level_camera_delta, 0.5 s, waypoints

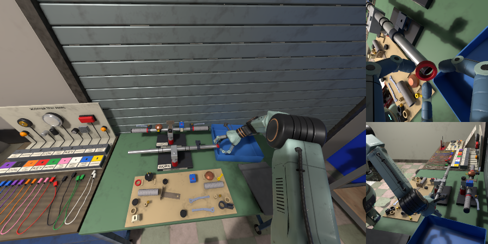R 223 621 507, -72 70 -2, 70 72 6, 42, tips 0 -29 132, 25 14 133, -25 14 133. Base. Camera 740, 0 64 77, 100 0 0

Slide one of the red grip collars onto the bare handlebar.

R494506500500500500498t500503500i498499500m502498500 B500500500
